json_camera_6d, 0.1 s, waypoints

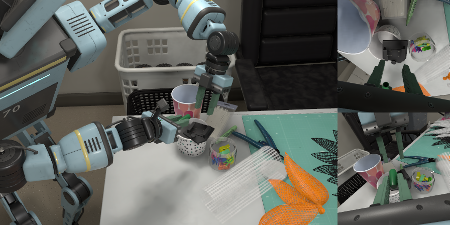R 38 24 1217, 64 -16 75, 73 42 -54, 18. L 110 -15 1273, -23 89 39, 72 42 -54, 38. Camera 957, -2 -78 -62
{"right": {"position": [0.038, 0.024, 1.217], "rotation": [0.231, -0.894, -0.385, 0.729, 0.421, -0.540], "gripper": 0.018}, "left": {"position": [0.110, -0.015, 1.273], "rotation": [0.652, -0.161, 0.741, 0.724, 0.424, -0.545], "gripper": 0.038}}

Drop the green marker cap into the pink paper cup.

{"right": {"position": [0.038, 0.025, 1.217], "rotation": [0.220, -0.893, -0.392, 0.733, 0.417, -0.537], "gripper": 0.000}, "left": {"position": [0.088, -0.010, 1.257], "rotation": [0.652, -0.172, 0.739, 0.726, 0.424, -0.542], "gripper": 0.038}}
